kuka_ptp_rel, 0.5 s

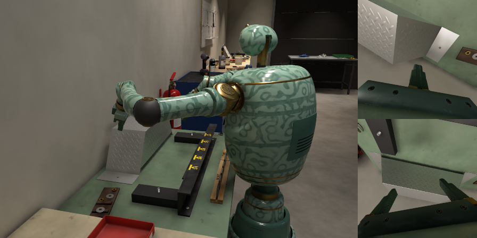R joints 97 9 -91 110 80 -94 75, 469 93 241, 54 31 -78, -76 57 -30, 110. L joints 131 89 -120 111 106 -79 91, 473 466 239, 44 -4 -90, -63 69 -34, 0. Torso joints 311. Base. Camera -628 1023 667, 74 -60 -31, -63 -77 0

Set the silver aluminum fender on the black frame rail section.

R: PTP_REL {A1 2.56, A2 -14.12, A3 -0.96, A4 -38.26, A5 41.34, A6 -13.95, A7 -19.46}
L: PTP_REL {A1 -7.63, A2 -8.37, A3 -2.38, A4 -15.52, A5 0.31, A6 15.08, A7 -2.08}
